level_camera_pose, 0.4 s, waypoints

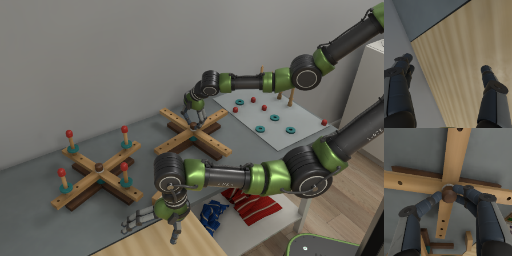R 11 934 1223, -1 100 1, 85 2 -52, 20, tips 0 -19 144, 12 17 145, -12 20 146. L -108 837 601, -52 85 -6, 84 53 9, 126, tips 0 75 145, 12 -74 147, -12 -74 147. Base. Camera 1033, 0 62 79, 100 -1 0
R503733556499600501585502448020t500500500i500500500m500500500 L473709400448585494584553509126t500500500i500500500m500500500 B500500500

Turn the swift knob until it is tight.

R516733556499600501585502448005t500520491i500484494m500481493
